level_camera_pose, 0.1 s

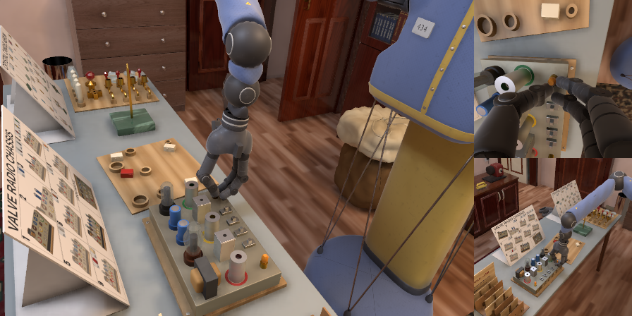R 1 568 712, -13 99 -8, 89 15 43, 0, tips 0 -11 175, 15 14 178, -15 7 176. Base. Camera 651, 4 55 83, 100 -8 0
R500642428487599492589515543000t500500500i500500500m500500500 B500500500

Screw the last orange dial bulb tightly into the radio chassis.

R499642429486599493589515543015t500490502i500504500m500510503
